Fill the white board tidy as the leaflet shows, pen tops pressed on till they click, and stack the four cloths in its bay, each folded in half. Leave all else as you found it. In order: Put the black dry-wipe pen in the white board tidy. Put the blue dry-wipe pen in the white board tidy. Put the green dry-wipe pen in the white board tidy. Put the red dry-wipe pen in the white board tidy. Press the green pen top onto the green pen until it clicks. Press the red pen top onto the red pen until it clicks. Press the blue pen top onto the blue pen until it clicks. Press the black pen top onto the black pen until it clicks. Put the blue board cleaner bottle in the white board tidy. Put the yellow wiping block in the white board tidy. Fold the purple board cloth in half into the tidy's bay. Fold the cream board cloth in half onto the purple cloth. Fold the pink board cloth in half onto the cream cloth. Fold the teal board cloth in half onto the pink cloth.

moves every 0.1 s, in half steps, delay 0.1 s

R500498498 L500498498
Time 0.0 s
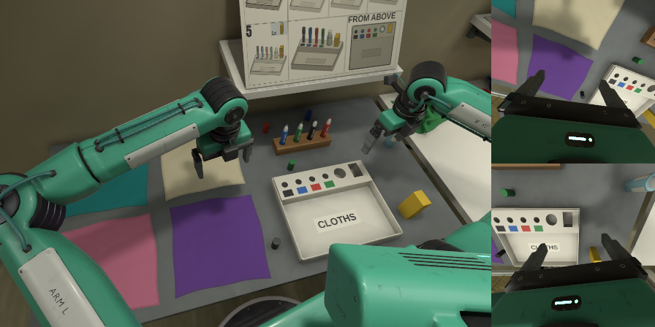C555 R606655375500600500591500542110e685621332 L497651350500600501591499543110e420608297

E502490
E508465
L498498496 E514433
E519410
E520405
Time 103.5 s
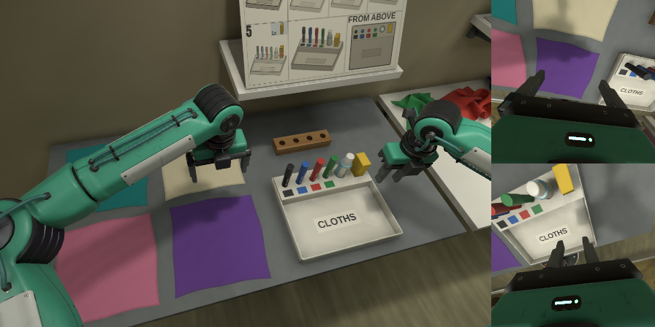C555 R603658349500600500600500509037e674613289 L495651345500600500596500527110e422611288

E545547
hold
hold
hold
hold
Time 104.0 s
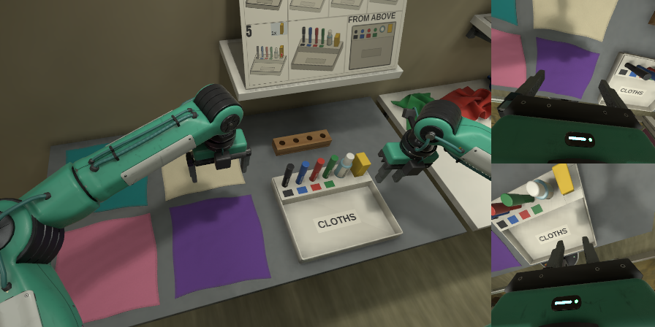C555 R603658349500600500600500509037e674613289 L495651345500600500596500527110e422611288

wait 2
R485500494500508500500 L494502492500508500496
R470502489500516500500 L489506487500518500489
R454504485500522500500 L484512483500526500500
R445506482500526500500 L483514479500532500493
R443508482500530500500 L482516476500534500500
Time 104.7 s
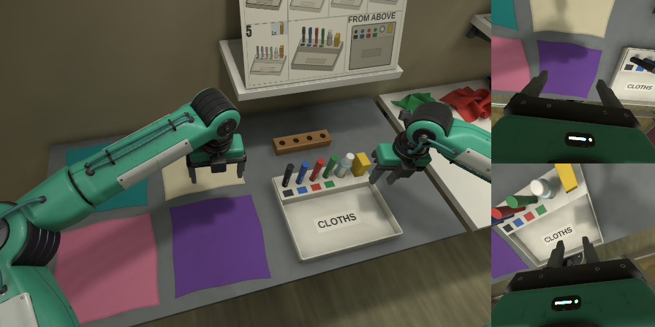C555 R598659347500600500600500498037e672612292 L493653343500600500599500515099e419612286

R443510482500530500503 L482516476500534500493
R443508482500530500500e468476531 L481516478500534500500
R443508482500530500500e464474531 L481516478500536500493
R442508484500530500500e464478531 L482516476500536500500
R442508484499530502500e464484531 L480514476498534499493
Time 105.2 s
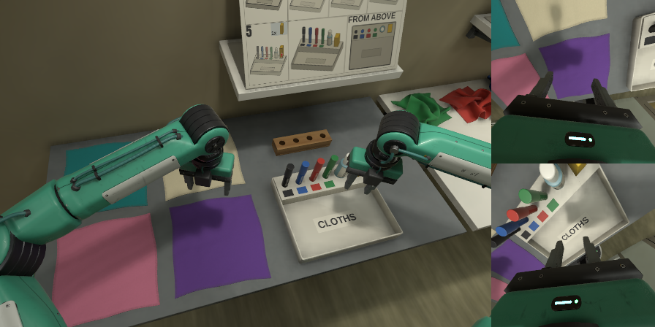C555 R580663343501600500594499467040e662605302 L488658337500600501597500477078e411618282

R443508482499530502500e462482531 L482514476498534499500
R443508482500530500500e458480532 L482516476500534500493
R441508481500530500500e453480533 L481516478500534500500
R441508481500530500500 L483514481500536500493
R445508482502530501500 L485514481500536500500
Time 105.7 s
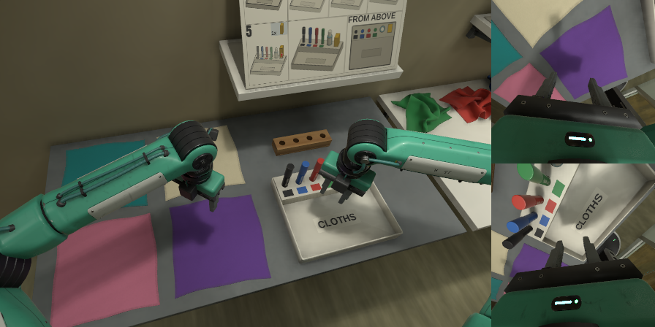C555 R566665339500600500582500443040e653601309 L483663331500600500586500450064e407621279

R447508483502530501500 L485514481500534500493
R452506484500530500500 L487516480500534500500e485510487
R460506489499530502500 L486516482500534500493e487506488
R463508490499528502500 L486516484500534500500
R464512488500528500500 L486518484500534500500
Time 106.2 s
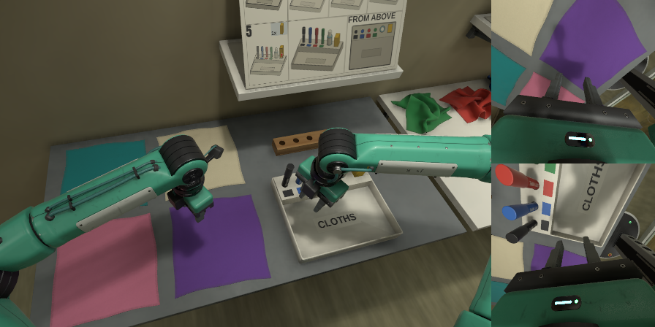C555 R551668335500600500560500420040e639596316 L479668326500600500562500421043e401624274

R449522483500528500500e445488524 L481528478500530500500
R433534479500524500500e429492532 L477540473500526500500
R425548479500522500500e419502537 L477550473500524500500
R427558479500522500500 L480554476500522500500
R431564480500524500500 L479560478498524499500
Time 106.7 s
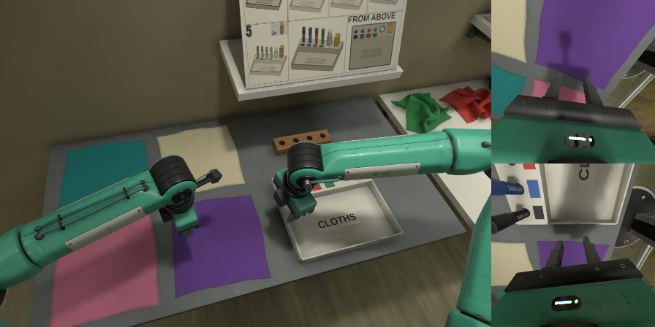C555 R534678331501600500539500408040e620596325 L473679321500600500538500408043e395631268

R437564480501526502500 L481562478498526499500
R451550484501522502500 L486550482500520500500
R468534489500514500500 L491532487502514501500
R485516494500506500500 L496516493
L501504496500502500500
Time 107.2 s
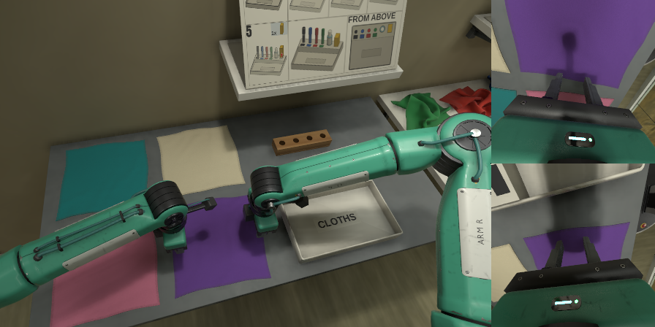C555 R520692327501600500521500402040e605600330 L469692316500600500521500402043e392637264

L502498499
hold
R501498498
hold
R502500499 L502496499
hold
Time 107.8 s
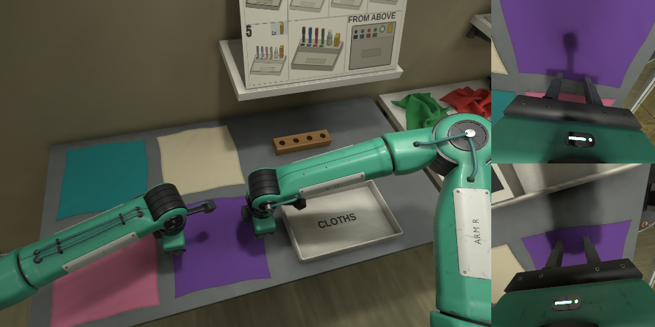C555 R520692327500600500521500402040e605600330 L469692316500600500520500402043e392637264

hold
R502498499 L501498498
hold
hold
R501512498 L502510499
R501526498e493508504 L502524499
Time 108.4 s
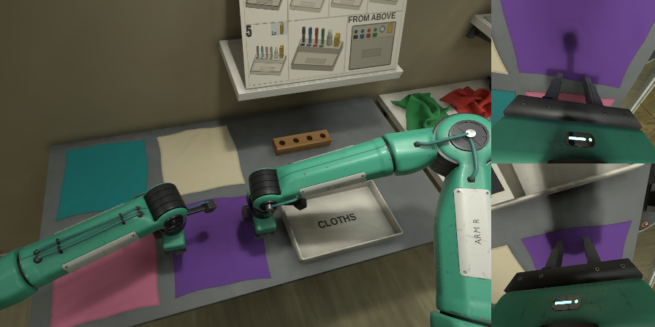C555 R520693327500600500521500402040e606601330 L469692316500600500520500402043e392637264

R501528498 L502530499
R501524498 L501528498
R501518498 L501520498
R502512499 L501512498
R502508499 L502508499
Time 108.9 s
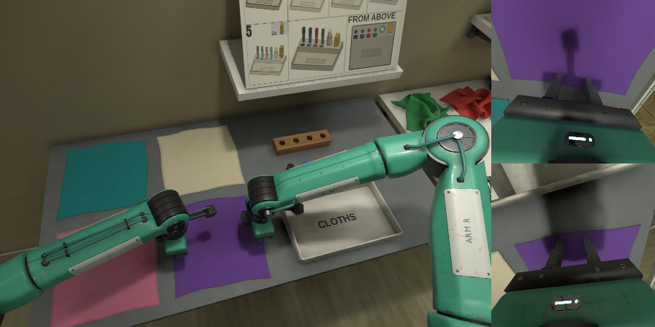C555 R520700327500600500521500402040e603603331 L469700317500600500521500402043e392641264

R502506499 L502506499500500500497
L502508499e501498502
hold
R501506498
hold
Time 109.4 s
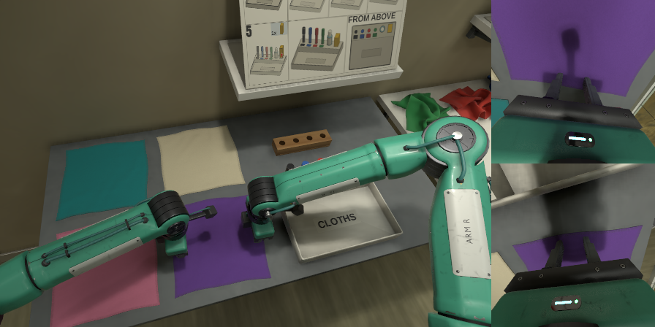C555 R520700327500600501521501402040e603604332 L469700317500600500521500402041e392640264

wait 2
R502504499499502502496 L501504498498500499494
R502504499499502502490 L501504498498500499490
R501504498500500500500 L503502497
L503502497500500500497
hold
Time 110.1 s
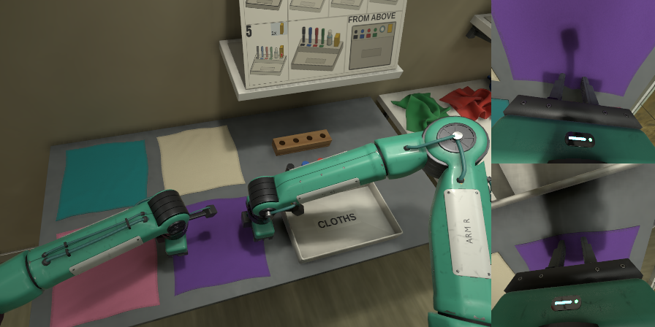C555 R520700327500600501521501402031e604604331 L469700317500600500521500402030e392640264

hold
hold
hold
R501498498 L501498498500500500500
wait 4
R501502498 L501502498
R501504498500500500492 L501504498500500500493
hold
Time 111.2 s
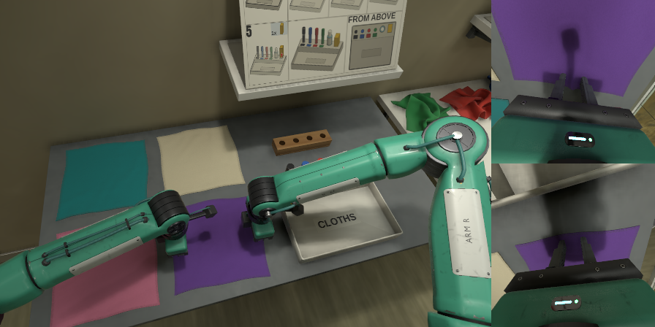C555 R520700327500600501521501402030e604604331 L469700317500600500521500402030e392640264

hold
R502504501
R502504501500500500494 L500504500500500500493
hold
hold
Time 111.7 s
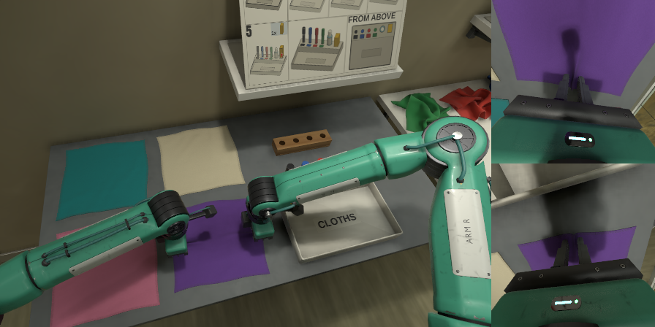C555 R520700327500600501521501402018e604604332 L469700317500600501521501402017e392640264

R501504498500500500492 L501504498500500500493
hold
hold
hold
R502504499500500500496 L501504498499500502495
hold
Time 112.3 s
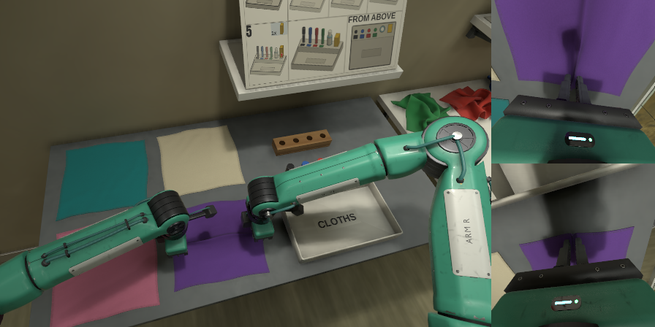C555 R520700327500600501521501402006e603604332 L469700317500600501521501402005e392640264

L501504498500500500503
hold
L501504498498500499495
hold
hold
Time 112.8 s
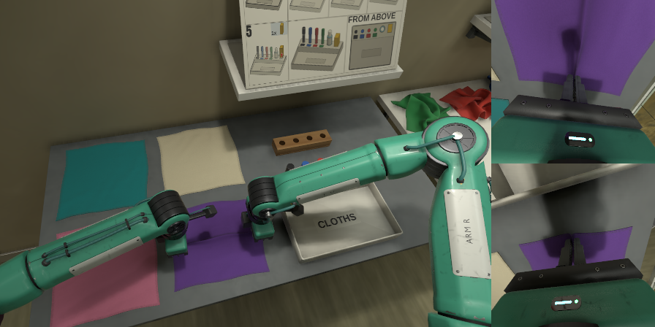C555 R520700327500600501521501402006e604604332 L469700317500600500521500402003e392640264

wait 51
R502498501 L501498498
R502490501 L501490498
R500480500500500500495 L502480499
R501470498 L503472497
R501464498 L501466496
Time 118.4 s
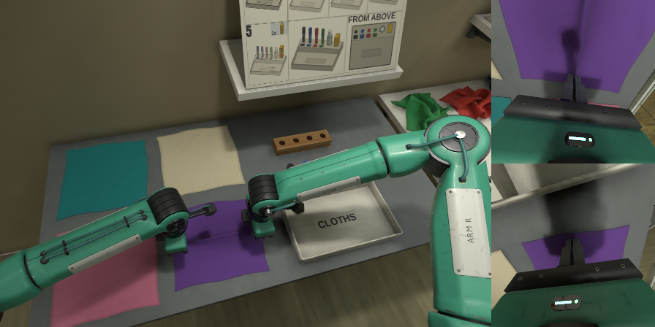C555 R520697328500600500520500402003e604603331 L469697317500600500521500402003e392639264

R501462498 L501462498
R500454500 L501454498
R499446502500498500500 L501446496500498500500
R502444501500496500500e507474490 L501444496
R502444501e508472488 L503444497500498500500
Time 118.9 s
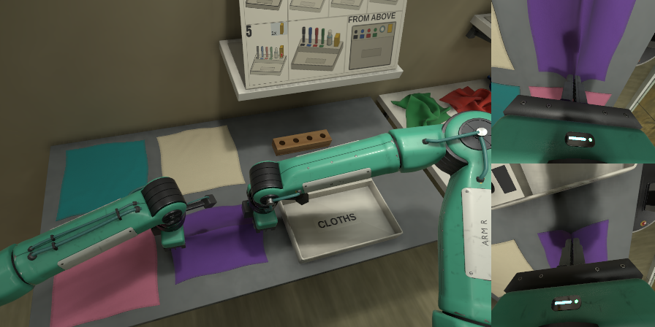C555 R520685328500600501522501402003e607598329 L469685316500600500522500402003e392634264

R502444501498498499500 L503444497500498500500
R500444500498498499500 L501442496500496500500
R499444502500498500500 L501444496e505468504
R500444500500496500500 L501444496500498500500
R500444500 L501444496500498500500
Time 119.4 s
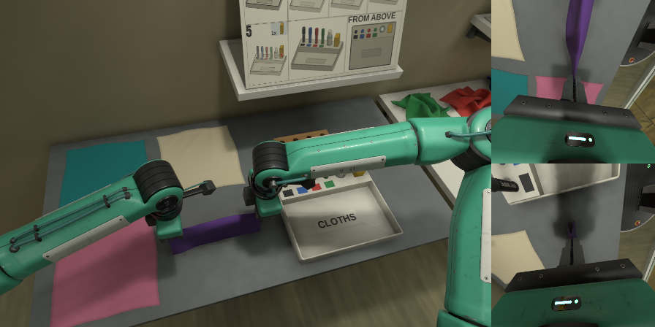C555 R520669329500600500524500403003e610591325 L469669316500600500524500403003e392627264

R502446501501498498500 L503446497500498500500
R502456501 L501456498499498502500
R500470500500498500500 L501470498
R501486498 L501484498500498500500
hold
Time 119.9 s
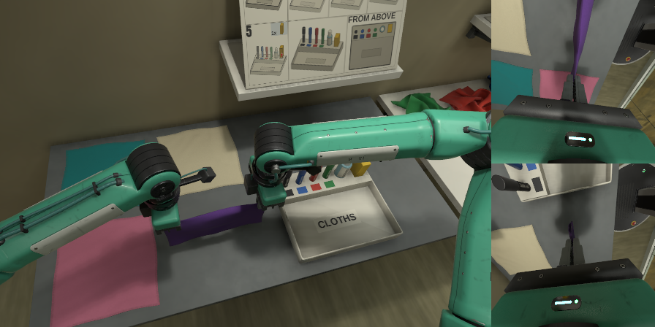C555 R520658329500600500526500403003e611586323 L469658315500600500526500403003e393620265

R501498498
hold
hold
hold
hold
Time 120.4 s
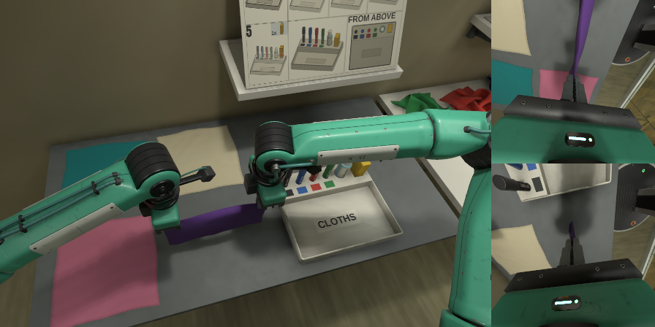C555 R520658329500600500526500403003e611586323 L469658315500600500526500403003e393620265

hold
hold
hold
hold
R517496505e514498496 L517494505
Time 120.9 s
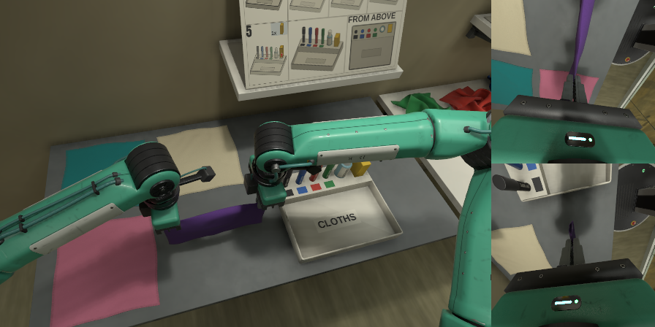C555 R520658329500600500526500403003e611586323 L469658315500600500526500403003e393620265

R538492513e534498491 L538490513
R559486521 L559486521
R570484526 L570484526502500501500
R573486527 L573484527e556480551
R573490527 L573488527
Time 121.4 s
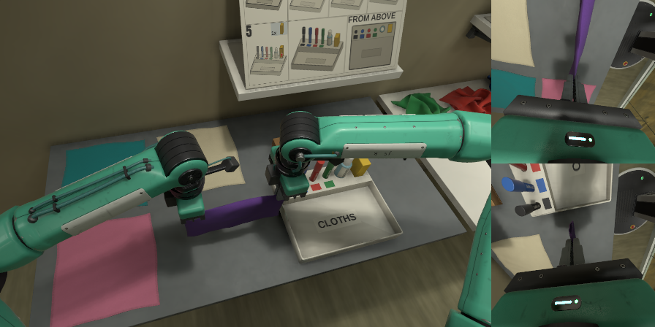C555 R535655335500600500526500403003e626587319 L485655321500600500526500403003e405616277

R574494525 L572492525
R574496525e560518478 L571496526
R573498527e557516476 L573498527
R571498526e557520477 L574498525
R572498525e553522475 L572498525
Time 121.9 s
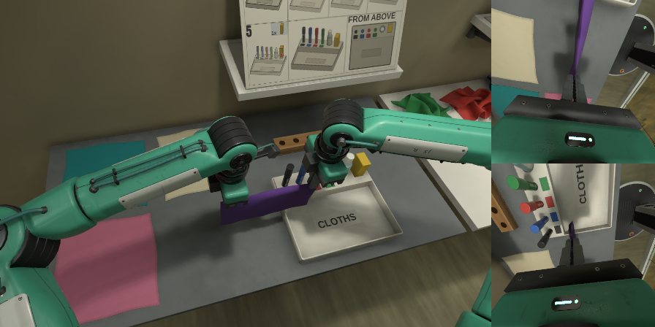C555 R556654343500600500526500403003e644593312 L505654329500600500526500403003e423614289

R572498525e551524475 L571498526
R571498526e546524476 L571498526
R572498526e544522475 L572498525
R570498526e541520474 L570498524
R572498526 L570498526
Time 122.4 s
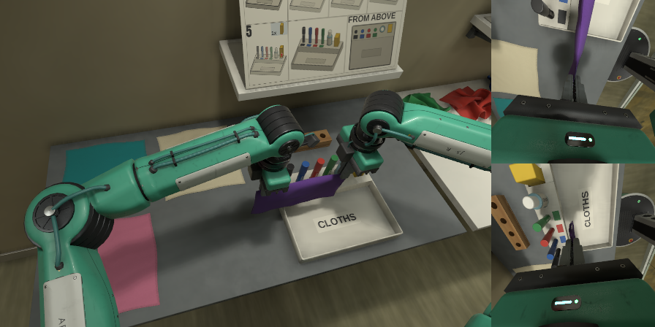C555 R575654350500600500526500403003e655598306 L524654336500600500526500403003e439613296

R572498525 L572498526
R572498525 L572498526
R568500525 L568502523e574494511
R560504523 L560506521e567496506
R547516517 L547516517e558514508
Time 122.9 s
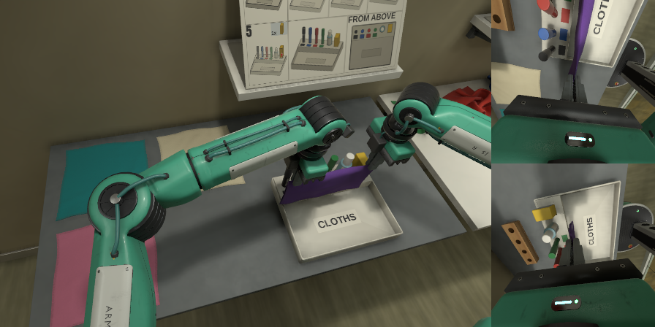C555 R595655357500600499526499403003e665605298 L544654343500600500526500403003e460612301

R534528514 L534530514e540520505
R522538510 L522538510
R516542509502498501500 L514540508
R511534505 L511534505
R506522502e499502502 L508524502
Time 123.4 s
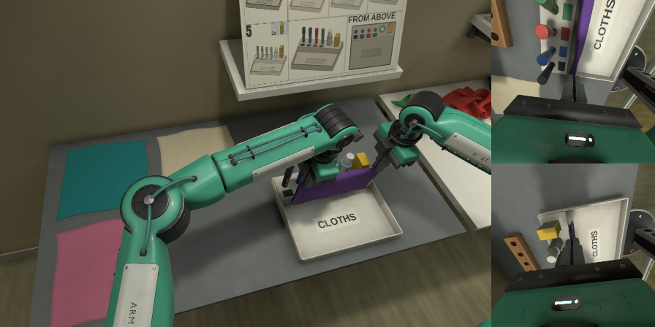C555 R603665361500600500526500404003e669611295 L552665347500600500526500403003e471618302

R502508501 L502510501
R499500498
hold
L499498496
hold
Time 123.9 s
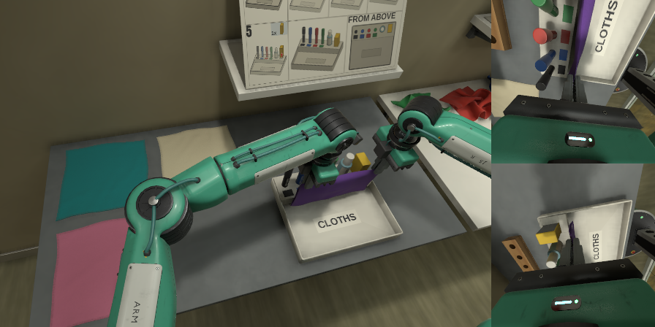C555 R603667361500600500526500404003e669611295 L553666348500600500526500403003e471618302

hold
R497496497 L497498497
L495498496
hold
hold
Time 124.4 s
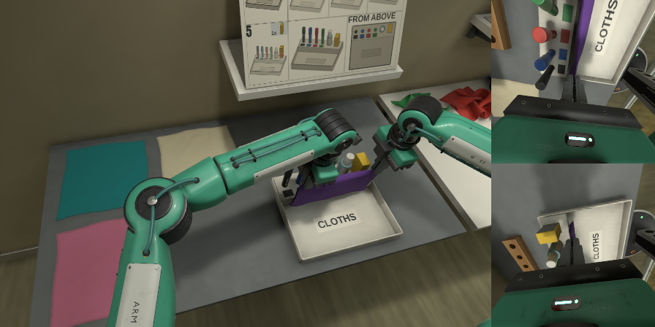C555 R603667361500600500526500404003e669610295 L552666348500600500526500403003e471618302

hold
hold
hold
hold
hold
R499502496 L500504494502500501500
